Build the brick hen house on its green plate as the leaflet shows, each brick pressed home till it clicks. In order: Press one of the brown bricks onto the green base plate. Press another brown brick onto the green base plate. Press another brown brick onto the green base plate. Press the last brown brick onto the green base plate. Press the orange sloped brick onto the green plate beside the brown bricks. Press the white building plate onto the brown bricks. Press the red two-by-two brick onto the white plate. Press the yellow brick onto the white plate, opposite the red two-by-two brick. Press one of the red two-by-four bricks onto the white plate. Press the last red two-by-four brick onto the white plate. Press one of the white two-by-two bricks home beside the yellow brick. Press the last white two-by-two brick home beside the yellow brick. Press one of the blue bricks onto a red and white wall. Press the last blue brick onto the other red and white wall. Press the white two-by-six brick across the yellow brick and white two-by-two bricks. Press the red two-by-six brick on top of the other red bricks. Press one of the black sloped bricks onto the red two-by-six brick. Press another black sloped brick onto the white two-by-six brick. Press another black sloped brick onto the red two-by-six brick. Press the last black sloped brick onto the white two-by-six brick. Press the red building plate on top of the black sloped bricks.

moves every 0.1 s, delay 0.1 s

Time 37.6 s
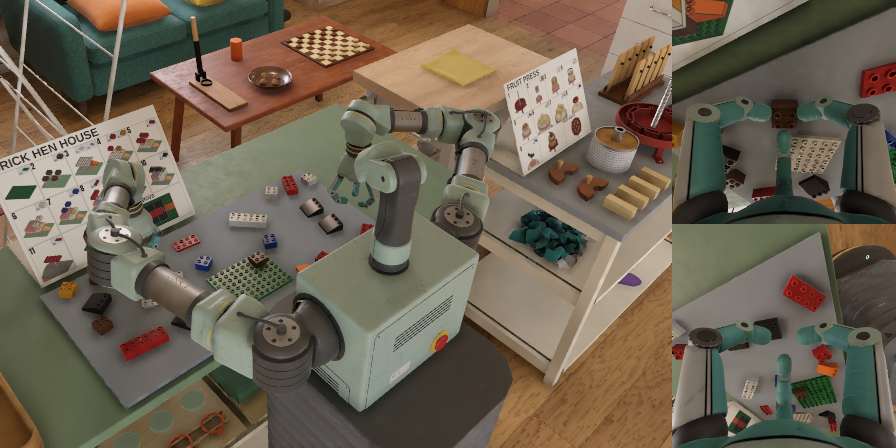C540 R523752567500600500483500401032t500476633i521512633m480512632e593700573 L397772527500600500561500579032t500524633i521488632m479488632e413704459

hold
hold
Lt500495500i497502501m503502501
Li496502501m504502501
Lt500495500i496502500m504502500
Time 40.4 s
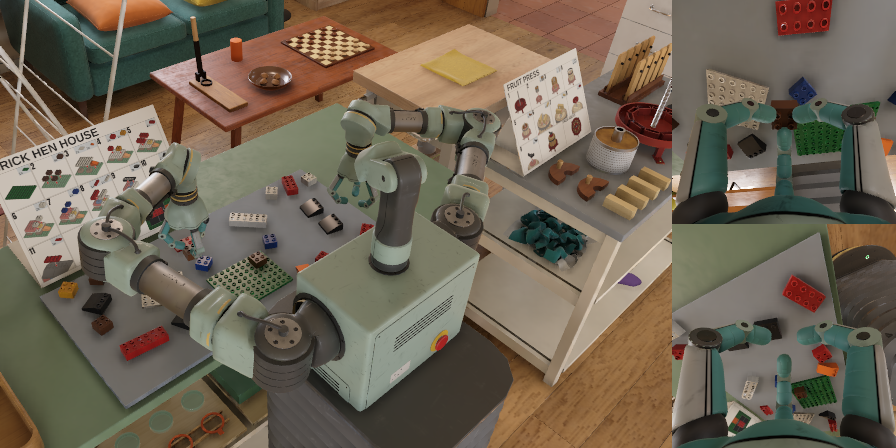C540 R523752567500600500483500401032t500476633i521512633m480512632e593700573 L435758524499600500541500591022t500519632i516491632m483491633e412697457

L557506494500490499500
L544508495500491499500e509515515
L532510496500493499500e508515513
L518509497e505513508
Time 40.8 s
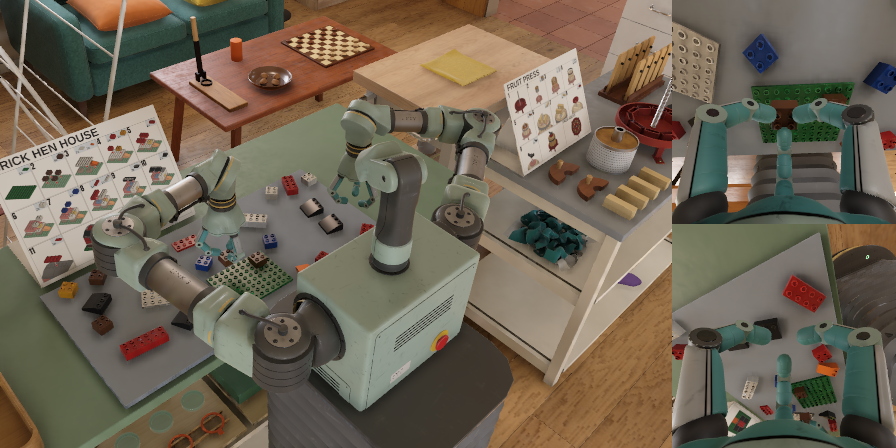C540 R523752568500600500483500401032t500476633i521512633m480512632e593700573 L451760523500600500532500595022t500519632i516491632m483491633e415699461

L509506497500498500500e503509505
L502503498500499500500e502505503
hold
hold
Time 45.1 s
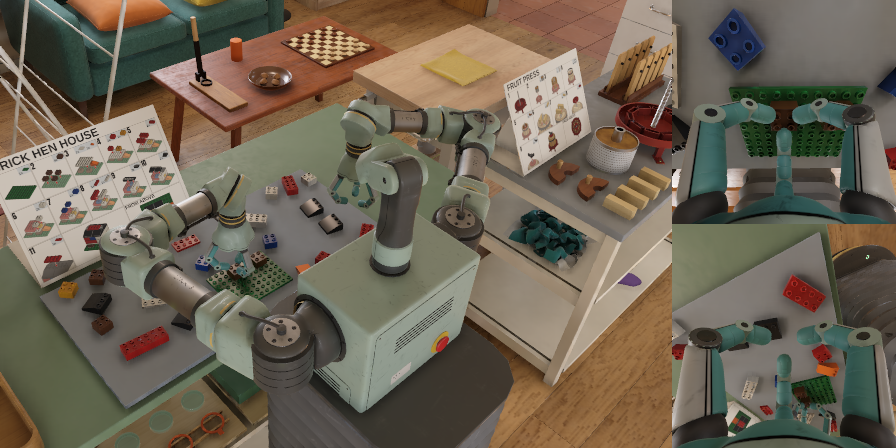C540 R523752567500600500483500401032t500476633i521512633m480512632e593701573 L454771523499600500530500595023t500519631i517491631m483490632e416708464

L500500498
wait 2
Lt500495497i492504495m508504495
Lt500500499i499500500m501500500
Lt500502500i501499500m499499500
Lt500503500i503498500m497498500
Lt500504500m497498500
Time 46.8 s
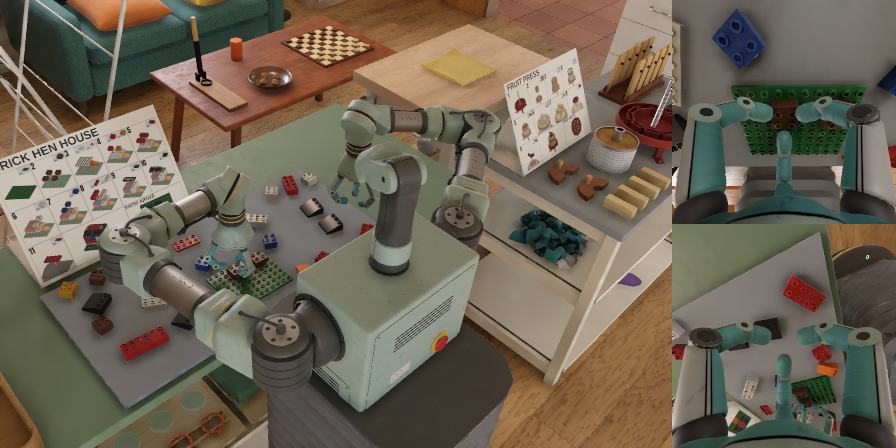C540 R523752568500600500483500401032t500476633i521512633m480512632e593701573 L454768522499600500530500595031t500523631i520489632m478488633e416705463

L466482476500497500500
L455485469500496500500
L448489465500496500500
L445492462500496499500
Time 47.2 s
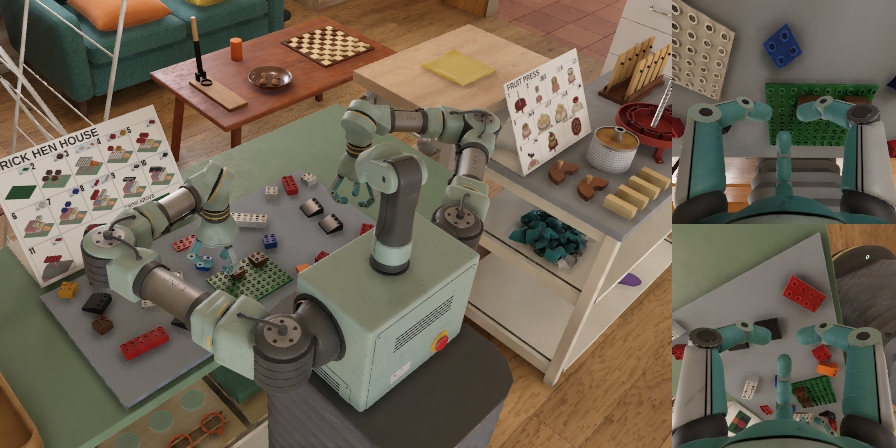C540 R523752567500600500483500401032t500476633i521512633m480512632e593701573 L444763516499600500527500596032t500524632i520489633m479488632e410701454

L444494462500496499500
L444496462500497500500e483500451
L444497462500497500500
L444499462500496500500
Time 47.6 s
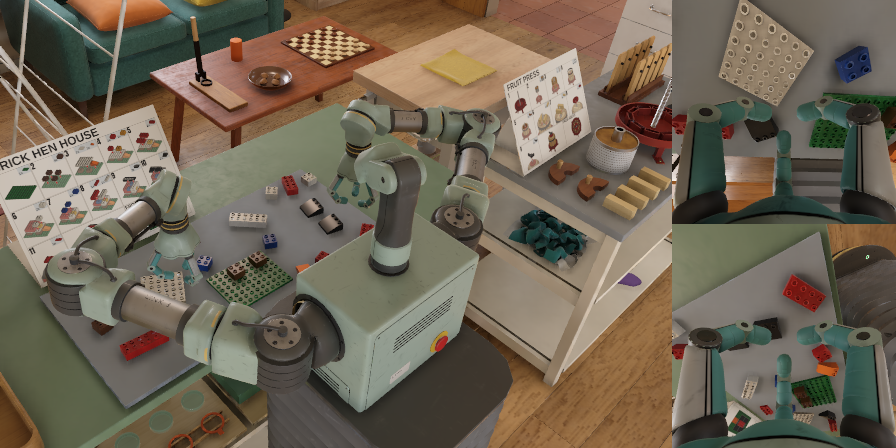C540 R523752567500600500483500401032t500476633i521512633m480512632e593700573 L423761502500600500522500597032t500524632i520488633m479488632e402700432

L444501462500496500500
L444503462500496500500
L447504464500496501500
L452505467500496501500
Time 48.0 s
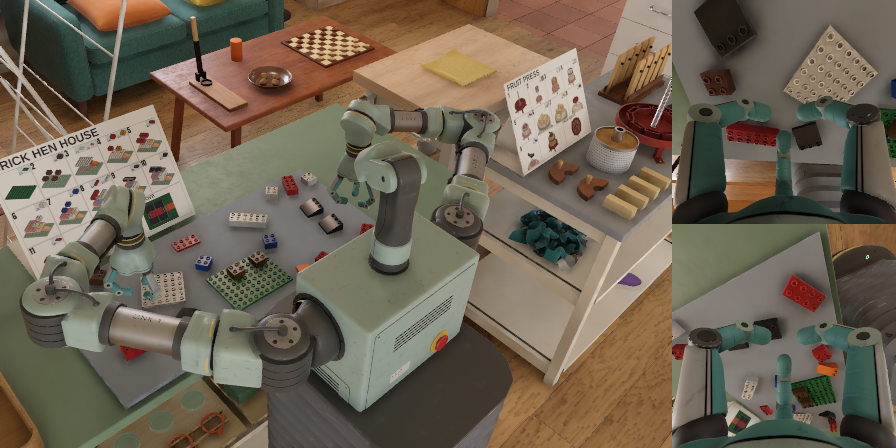C540 R523752567500600500483500401032t500476633i521512633m480512632e593700573 L405762490500600500518500598032t500524632i520488633m479488632e400700420

L461507473500497501500
L470508480500498500500
L481508487
L490507493500499500500
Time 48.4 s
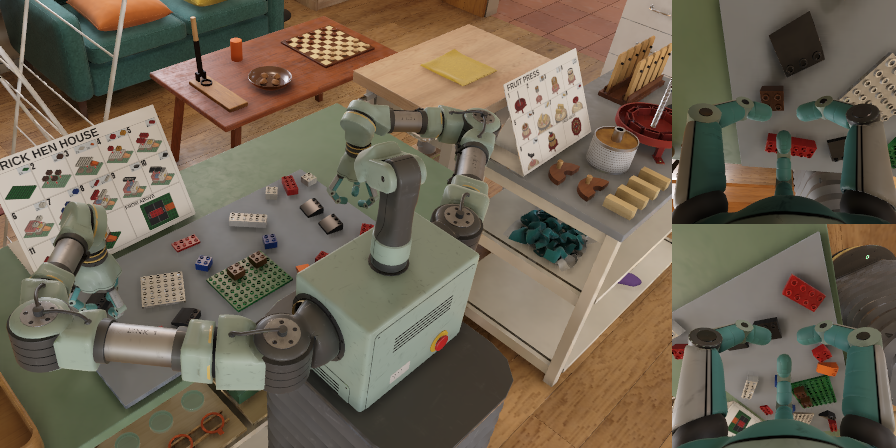C540 R523752567500600500483500401032t500476633i521512633m480512632e593700573 L390764480500600500514500599032t500524632i520488633m479488632e399701410

L497504496
hold
hold
hold
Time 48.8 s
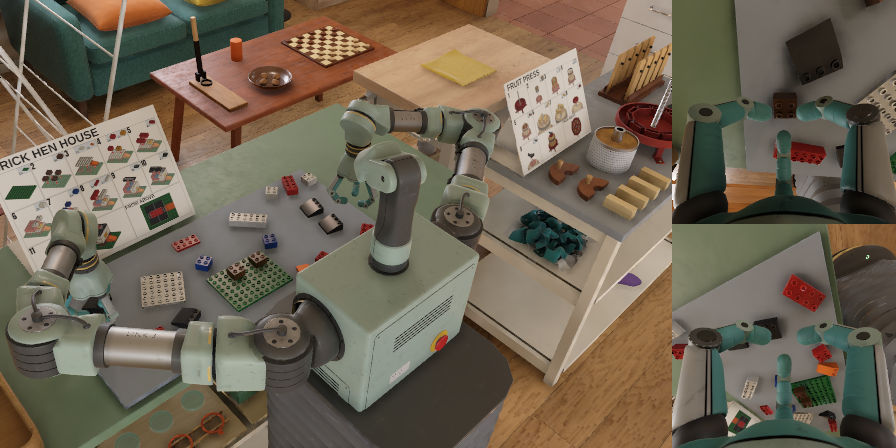C540 R523752567500600500483500401032t500476633i521512633m480512632e593700573 L388766478500600500514500599032t500524632i520488633m479488632e399702409

hold
hold
L501499500
L501499501
hold
L501499500
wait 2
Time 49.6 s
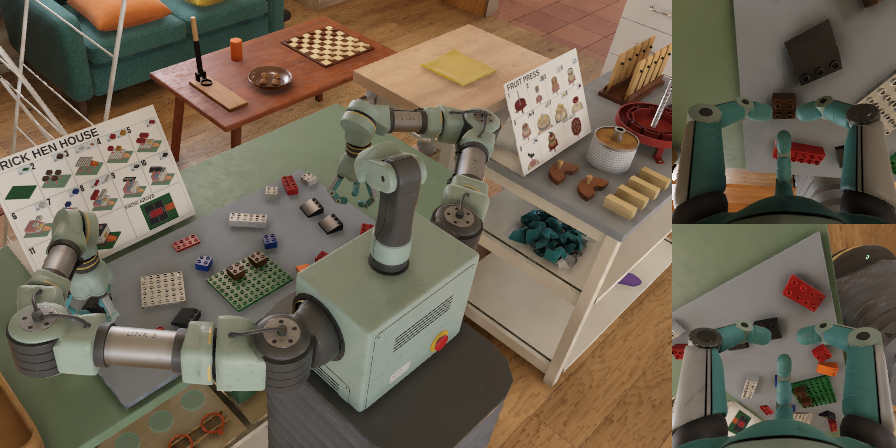C540 R523752567500600500483500401032t500476633i521512633m480512632e593700573 L388766479500600500514500599032t500524632i520488633m479488632e399702409

L501505499
L502511499
L502514499
L502512499
L501508499
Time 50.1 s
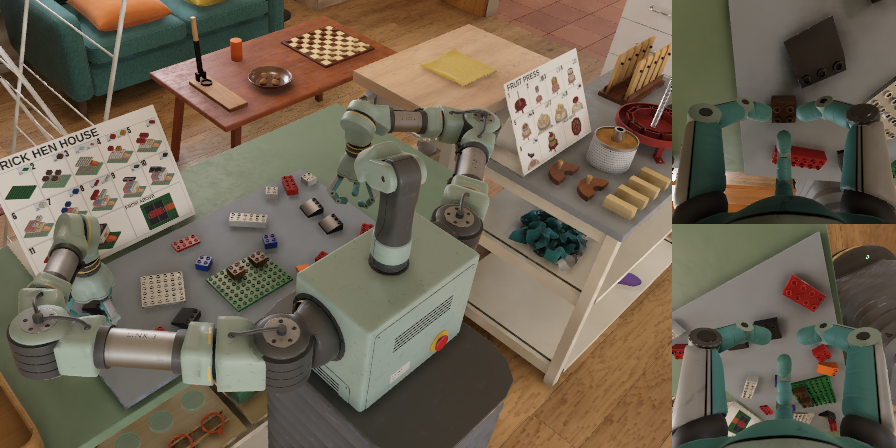C540 R523752567500600500483500401032t500476633i521512633m480512632e593700573 L388770479500600500514500599032t500524632i520488633m479488632e399704409

L501504499
L500501499
hold
hold
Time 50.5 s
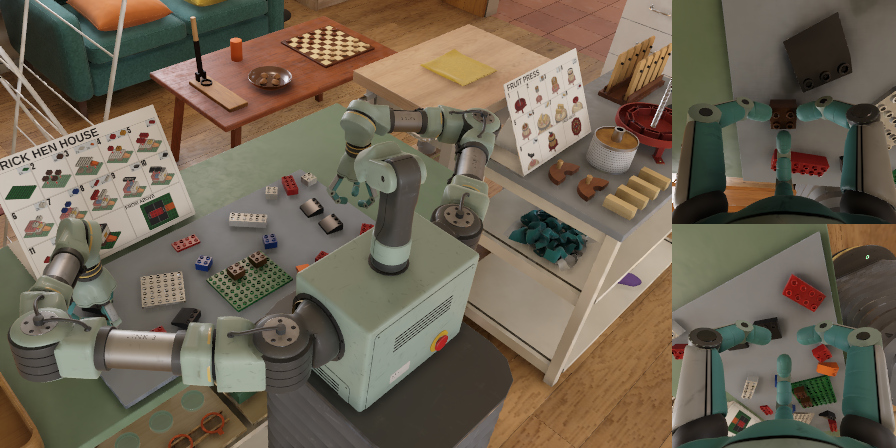C540 R523752567500600500483500401032t500476633i521512633m480512632e593700573 L388772479500600500514500599032t500524632i520488633m479488632e399705409

hold
Lt500495500i496502500m504503500
hold
Lt500495500i495502500m504503500
Lt500497500i495503500m504502500
Lt500501500i499501500m501500500
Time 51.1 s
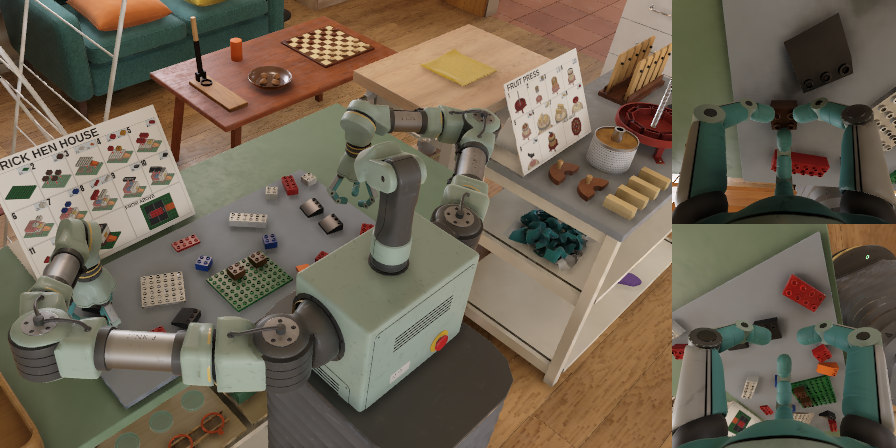C540 R523752567500600500483500401032t500476633i521512633m480512632e593700573 L388772479500600500514500599023t500519633i517490633m483490633e399705409

Lt500498498i495503496m505503496
hold
Lt500496498i494503496m507503496
Lt500495498m507504496
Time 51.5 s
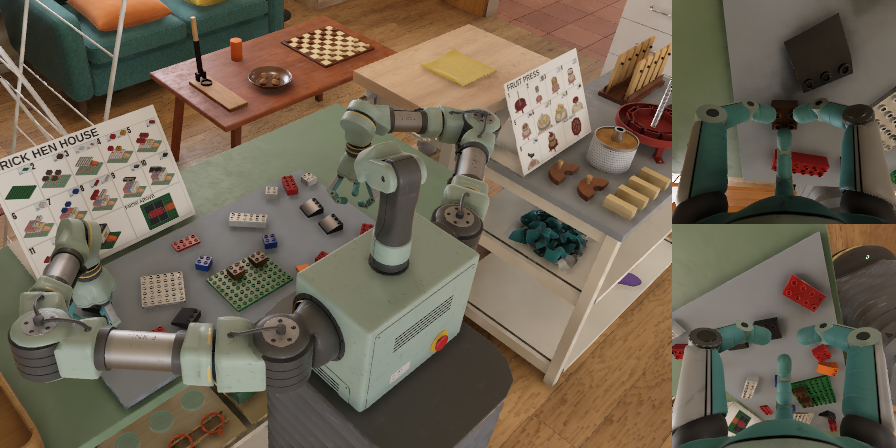C540 R523752567500600500483500401032t500476633i521512633m480512632e593700573 L388772479500600500514500599023t500520632i516491632m483491633e399705409

Li493504497m508504496
L501498499t500494497i492504496m509505495
L501497499i491505495
L501492499t500493496m510506493
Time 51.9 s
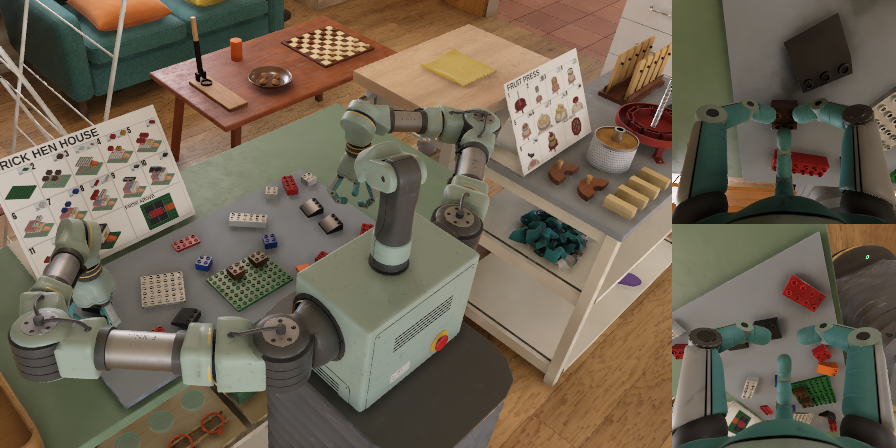C540 R523752567500600500483500401032t500476633i521512633m480512632e593700573 L388772479500600500514500599022t500519632i516491633m483490633e399705409

L501485499i490506494m511506493
L509478502
L521475507500501500500t500492495i489507493m512507492
L538475515500502500500t500491495i488507492m513507491
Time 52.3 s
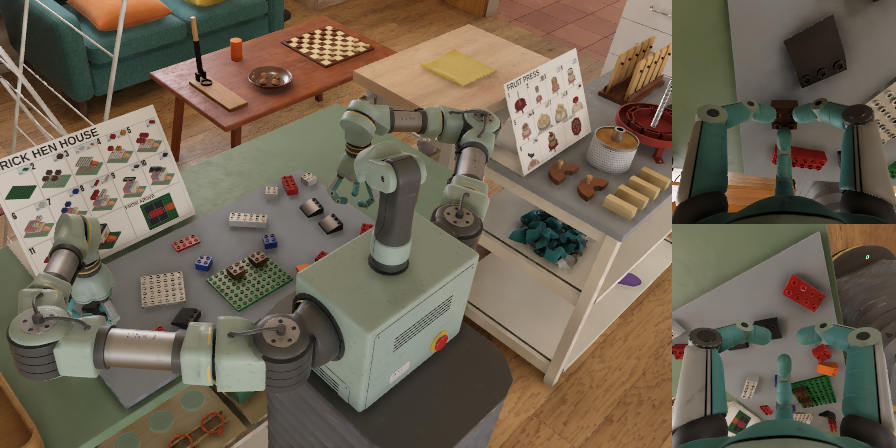C540 R523752567500600500483500401032t500476633i521512633m480512632e593700573 L389767479500600501514499599022t500520633i516491633m483490633e399702409

L552478521500504500500
L561483525499504500500t500490494i486508491m514508490
L565487526500504500500
L566491526500503500500t500489493i485508490m515509489
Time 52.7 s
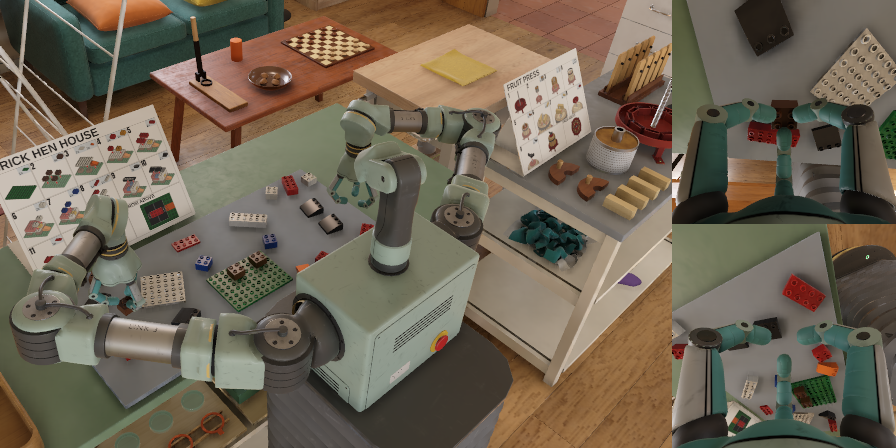C540 R523752567500600500483500401032t500476633i521512633m480512632e593700573 L407760487500600500518500598022t500519633i516491633m483490633e399699418

L567493526500504500500
L567496525
L567497526500504499500
L566499526500503499500
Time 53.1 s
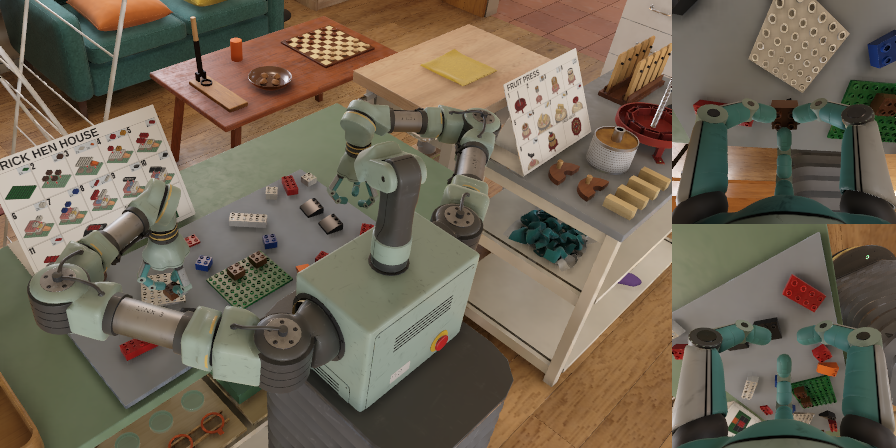C540 R523752567500600500483500401032t500476633i521512633m480512632e593700573 L427758495499600500521500598022t500519633i516491633m483491633e401698430

L566501526500504499500
L563503524500504500500
L558506522
L548507518501503500500
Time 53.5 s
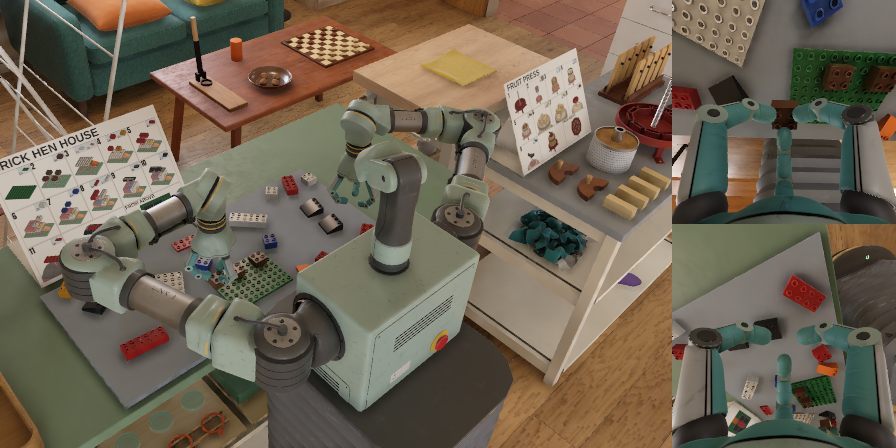C540 R523752567500600500483500401032t500476633i521512633m480512632e593700573 L450759505500600500525501597022t500519633i516491633m483491633e408700449

L536509513501502499500
L523508508501502499500e512512519
L512507503e507512511
L505504501
